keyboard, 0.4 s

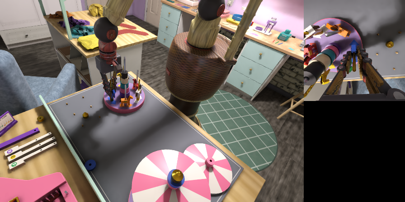R -132 514 575, 0 100 0, -77 0 -64, 17. Camera 618, 8 70 71, 99 -12 0

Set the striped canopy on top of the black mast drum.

> z13
